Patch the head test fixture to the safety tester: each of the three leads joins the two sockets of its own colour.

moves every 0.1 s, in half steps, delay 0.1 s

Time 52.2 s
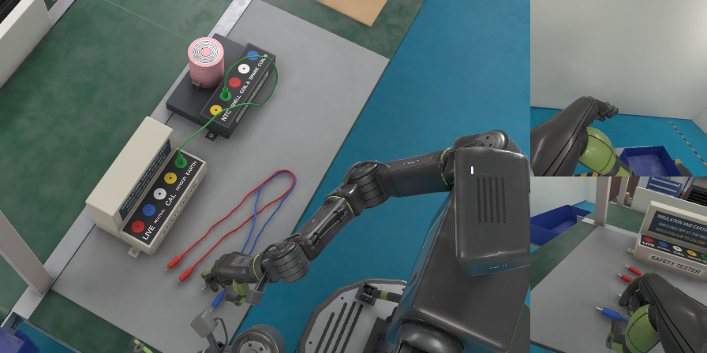C565 R488883359479592468416501555010t517529606i517565608m507543575r490540566l479539560e569860417 L455770296420551532542508591096t515512623i521394624m504394625r487393622l472396602e533772239

R496518499e491492502
R502518500e494494507
R502516502e494494507
R502516502e495494505
R501514504e497496504
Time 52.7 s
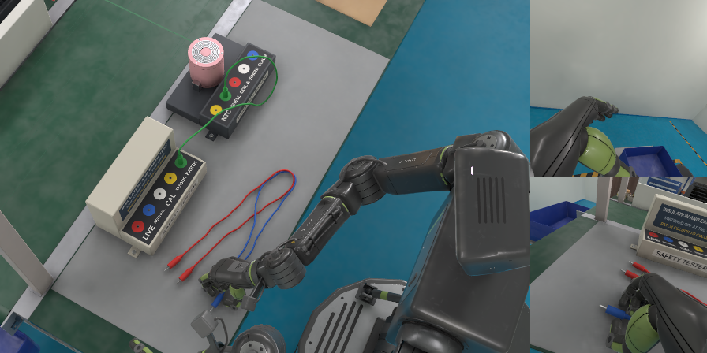C565 R487887359479593469417500555010t517529606i518564607m507543575r490540566l479539560e566858419 L455770296420551532542508591096t515512623i521394624m504394625r487393622l472396602e533772239

R501514504
Ri500501500m499501500
Rr500501500
hold
Rt499500501
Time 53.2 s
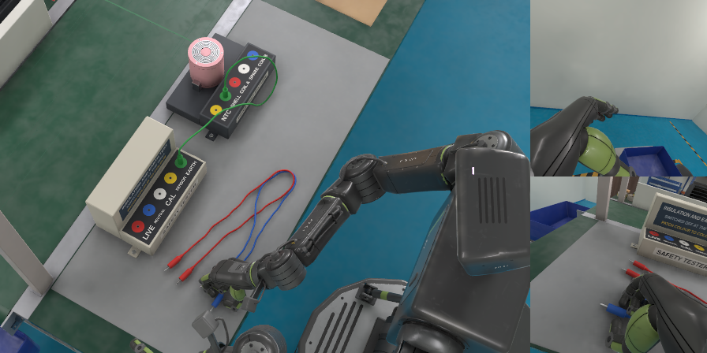C565 R487888358479593469417500555010t518529606i518564607m506544574r490540566l479539560e566857419 L455770296420551532542508591096t515512623i521394624m504394625r487393622l472396602e533772239

Ri499501501
Rt499504501i500496501
hold
Rt499505501i500496501
Ri500495500
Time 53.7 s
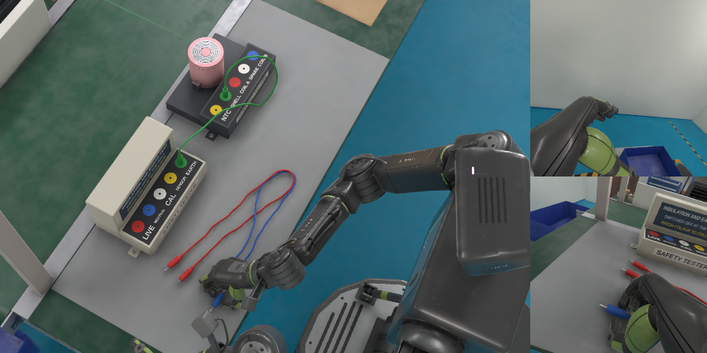C565 R487888359479593469417500555007t518531606i518562608m506544574r490541566l479539560e566857419 L455770296420551532542508591096t515512623i521394624m504394625r487393622l472396602e533773239

Ri500495500
R504510503t499502500i500495500
Rt499497500i500495500
Rt500503498i501495498m501500499r500500499l500500499
Rt500510495i502491495m501500497r500500497l500500497
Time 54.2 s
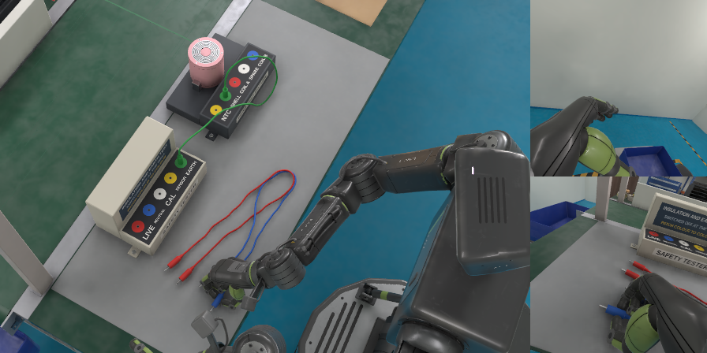C565 R486888359479593469417500556003t518532606i518558608m506543574r490541566l479539560e566857419 L455770296420551532542508591096t515512623i521394624m504394625r487393622l472396602e533773239

Rt501515492i503488492
R504506503t501514493m500500497r500500497l501500497
R504498503t501514494i503487494m500500497r500500497l501501497
R504488503m500500497
R502474502m500500497r500500497l500500498
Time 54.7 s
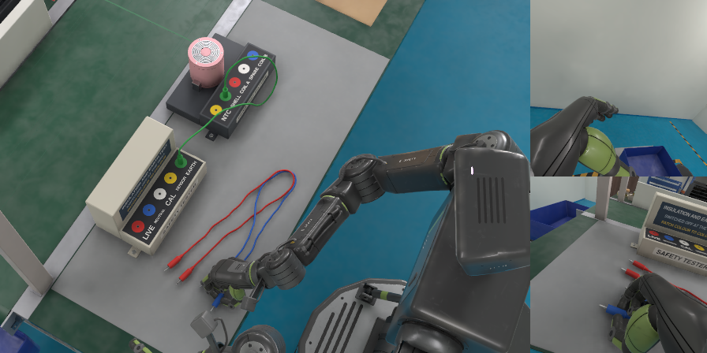C565 R487888359479593469417500556000t518535605i519556607m507543569r490541561l479540556e566857419 L455770296420551532542508591096t515512623i521394624m504394625r487393622l472396602e533773239

R502460500500500500500t501510495i502491495m500500497r500500497l500500498
R502452500t500505497i501495497m500500497l500500498e476474507
R502452500m500500497r500501497l500501498e470466514
R502470500m500500497l500501498e481476510
R504490501m500501498
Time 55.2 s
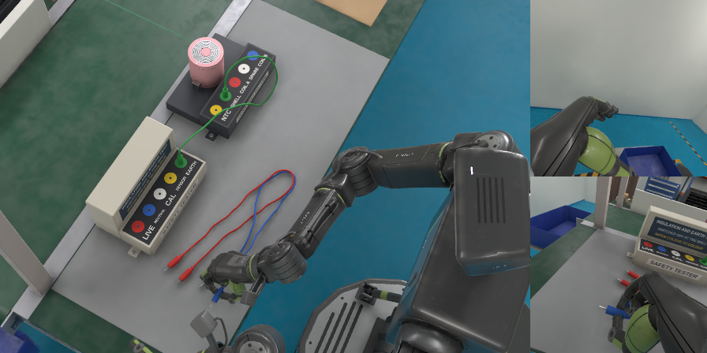C565 R487878359479593469417500556000t518535606i519557608m507544565r490541557l479541552e562852421 L454770296420552532542508591096t515512623i521394624m504394625r487393622l472396602e533773239

hold
Rm500501499r499502499l500501499
hold
R502496502t501507497i501493496
R503482507t501510495i502490494
R505466517502500500500t501511494i502489493
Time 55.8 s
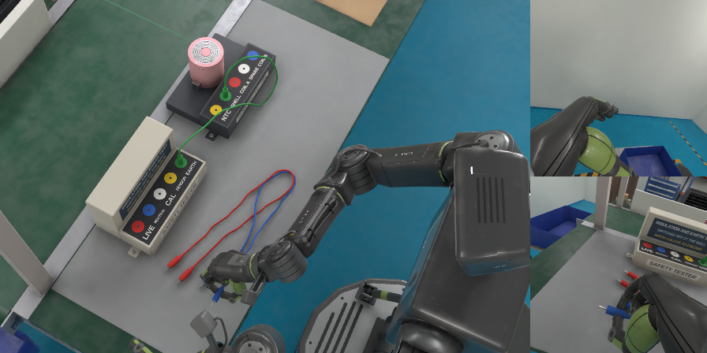C565 R487877359480593469417500556001t518535606i519557608m507545562r490543556l478542551e561851422 L454770296420552532542508591096t515512623i521394624m504394625r487393622l472396602e533772239

R511456535506496501500t502513494i503488493
R515454554511492504500
R518456569519486508500
R521460576527484510500e512468570
R522464580529482510500e515464573
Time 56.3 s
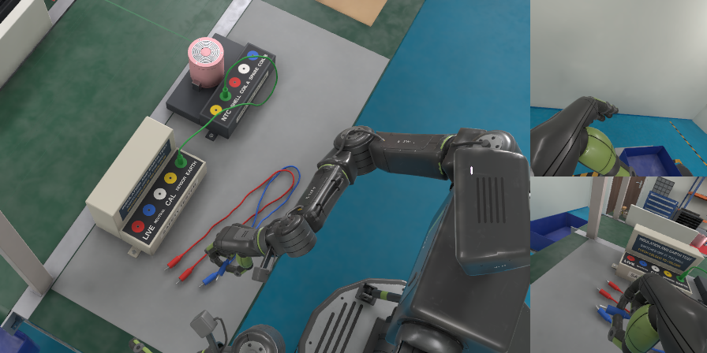C565 R490866373478595478413491549000t518535606i519556608m507545562r490543556l478542551e562848432 L454770296420551532542508591096t515512623i521394624m504394625r487393622l472396602e533772239

R522468582529482510500e526468573
R523472587529484508500e532468572
R522472590531486509500e538464571
R522474590531486509500e545464569
R522476590531486507500e552464566
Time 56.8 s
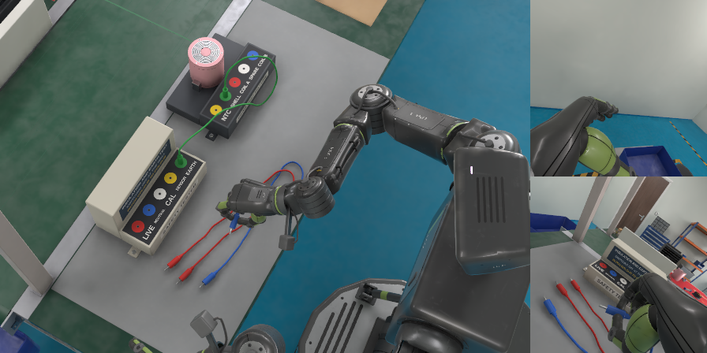C565 R495858397471596502409471529000t518535606i519556608m507545562r490543556l478542551e570838452 L454770296420551532542508591096t515512623i521394624m504394625r487393622l472396602e533773239

R520480590531486507500e555466561
R518482590531488507500e558466555
R518484588532488505500e561466550
R516486587532488505500e562466544
R516490589532490505500e565468540
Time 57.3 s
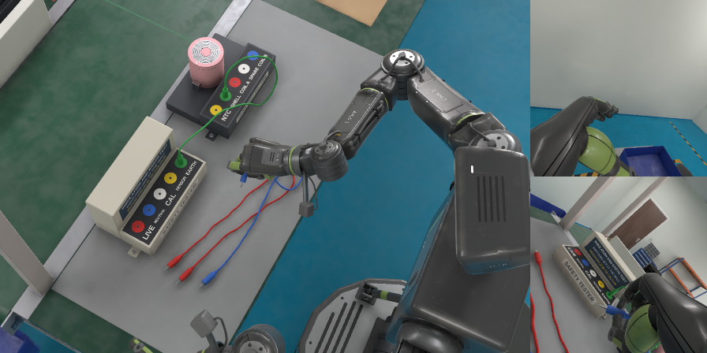C565 R500853425463589528408460505000t518535606i519556608m507545562r490543556l478542551e589827471 L455770296420551532542508591096t515512623i521394624m504394625r487393622l472396602e533773239

R516492589532490503500e564470534
R514492591534490503500e564472528
R511494592532490503500e564472524
R511498594533492501500t502513493i503487492e559474519
R510500596533492501500t501512494i502488493e556476514
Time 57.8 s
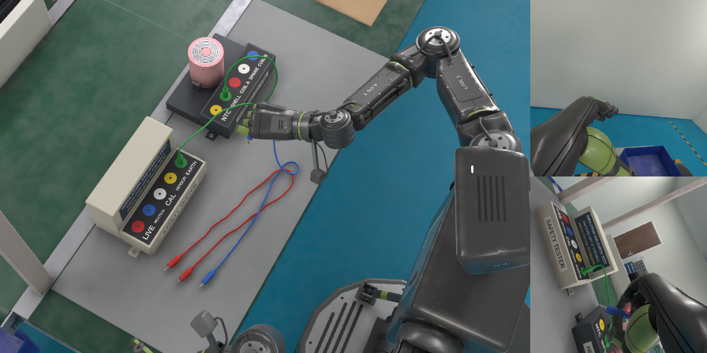C565 R502851449458577549409460486000t518535606i519556608m507545562r490543556l478542551e603820477 L455770296420551532542508591096t515512623i521394624m504394625r487393622l472396602e533773239

R508502596531492498500
R508502596531492498500
R507504595531492498500
R506506597529492496500t503514492i497487492
R506508597530492494500t504513493i497489493
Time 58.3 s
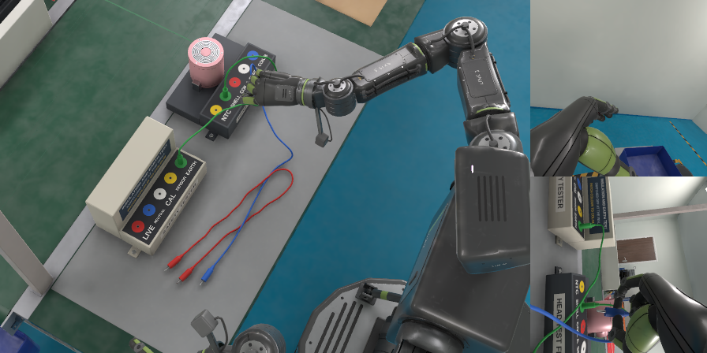C565 R504852479455559568410471466000t517535607i523555608m507545562r490543556l478542551e619814480 L455770296420551532542508591096t515512623i521394624m504394625r487393622l472396602e533773239

R504510597532492494500
R503514593532492492500
R500516588532490492500i502489493
R498518579528492492500e494498501
R496522569524494493500
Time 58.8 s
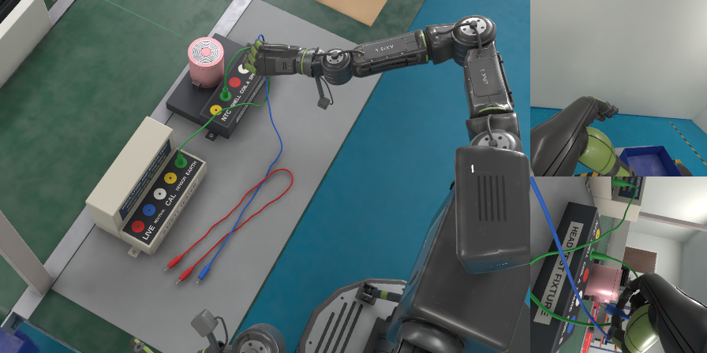C565 R505855502453542578412488454000t519535606i523556608m507545562r490543556l478542551e621814480 L455770296420551532542508591096t515512623i521394624m504394625r487393622l472396602e533773239

R493520552515496495500i497488492
R495520536507498497500
R496510518
R499502504i502489494
hold
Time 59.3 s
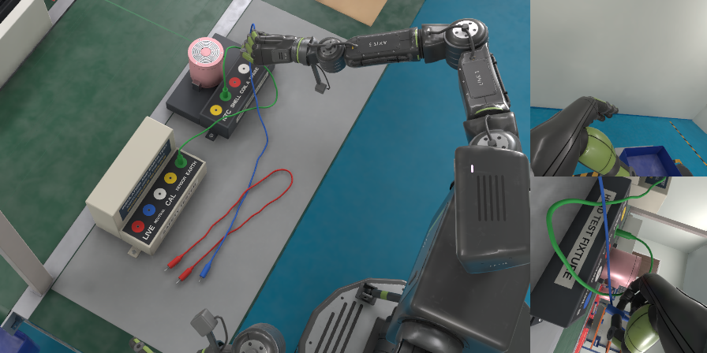C565 R503860513452536580413496451000t519535606i519556608m507545562r490543556l478542551e618816480 L455770296420552532542508591096t515512623i521394624m504394625r487393622l472396602e533773239

hold
hold
R500502498505500495500
R500506498510500492500
R498506498512500492500t500513493i502487492
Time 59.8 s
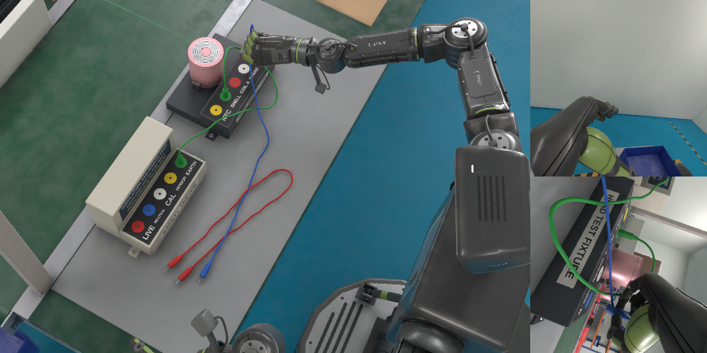C565 R503860513453535581413499451000t520535606i519556608m507545562r490543556l478542551e618816480 L455770296420551532542508591096t515512623i521394624m504394625r487393622l472396602e533773239

R499506496510500492500
R499506496508500493500
R500506498505500497500
R502508500502500498500
R502508500
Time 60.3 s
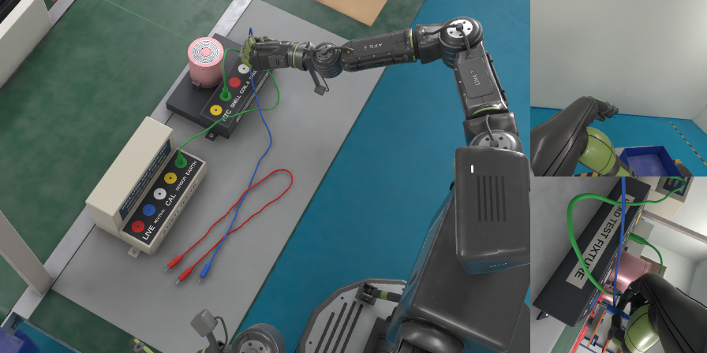C565 R503862512455531584413507451000t519535606i519556608m507545562r490543556l478542551e615815480 L455770296420551532542508591096t515512623i521394624m504394625r487393622l472396602e533773239

R502508498
R502508498
R500508500
R500506500
R502504498
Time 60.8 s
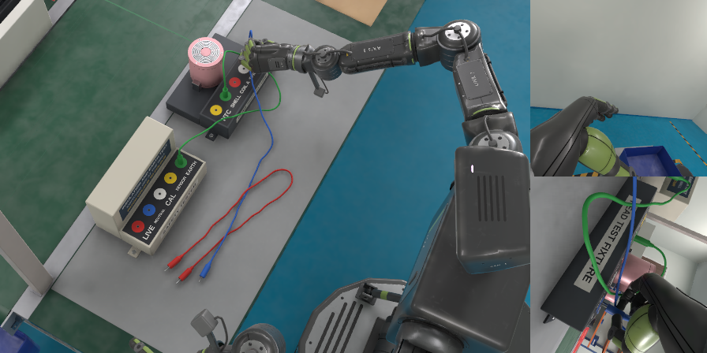C565 R502865512455531584413507451000t519535606i518556608m507545562r490543556l478542551e615817479 L455770296420551532542508591096t515512623i521394624m504394625r487393622l472396602e533773239

Rt501514492i503486491
Rt501517490i503484489
Rt502519488i504481487
R502502500t503523485i505478484
R504502499500500502500t503525482i505476481
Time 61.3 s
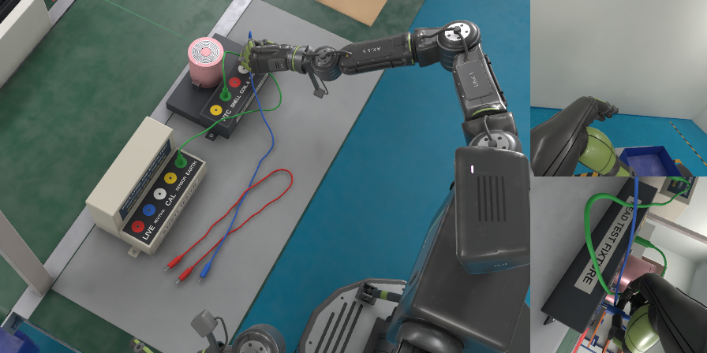C565 R502865512455531584413507451000t518536606i519556608m507545562r490543556l478542551e615817479 L455770296420551532542508591096t515512623i521394624m504394625r487393622l472396602e533773239

R507504497499500504500t503526481i506475480
R507512497
R506522499
R506526501
R508528502
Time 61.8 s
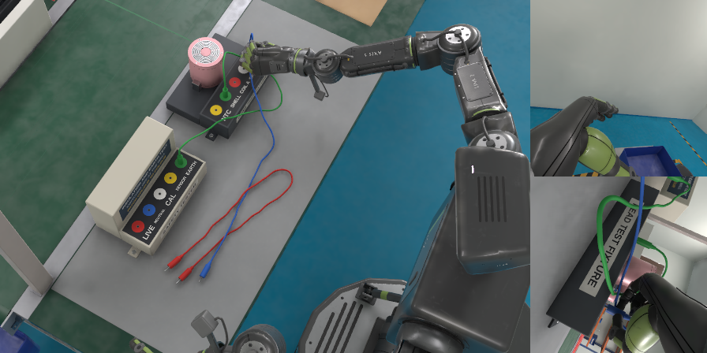C565 R503867512454530584413505451000t517536606i518556609m507545562r490543556l478542551e616820479 L455770296420551532542508591096t515512623i521394624m504394625r487393622l472396602e533773239

R508528502498500498500
R505526503
R507522504
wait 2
R505520503
R504514503
